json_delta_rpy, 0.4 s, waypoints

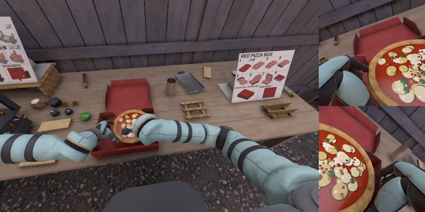R 408 -9 61, 3 7 -100, 95 -30 1, 56, tips 13 -7 102, 13 85 105, 5 37 62. L 406 144 62, 13 -40 -91, -95 -31 0, 59, tips 12 9 102, 13 -89 104, 5 -37 63. Base. Head -8 44. Camera 135 -10 551, 62 -10 -78, -14 -99 2

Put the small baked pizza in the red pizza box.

{"right": {"position": {"x": -2.0, "y": 1.8, "z": -37.3}, "rotation": {"roll": 0.3, "pitch": 0.1, "yaw": 0.8}, "grip": 0.51, "thumb": {"thumb_x": 3.7, "thumb_y": 1.6, "thumb_z": 0.4}, "index": {"index_x": 5.7, "index_y": -11.5, "index_z": 2.7}, "middle": {"middle_x": 0.0, "middle_y": 0.0, "middle_z": -0.1}}, "left": {"position": {"x": -1.6, "y": -5.8, "z": -37.5}, "rotation": {"roll": -0.3, "pitch": -0.1, "yaw": -0.7}, "grip": 0.54, "thumb": {"thumb_x": 4.5, "thumb_y": -2.8, "thumb_z": 0.5}, "index": {"index_x": 5.0, "index_y": 14.8, "index_z": 3.0}, "middle": {"middle_x": 0.0, "middle_y": 0.0, "middle_z": 0.1}}}
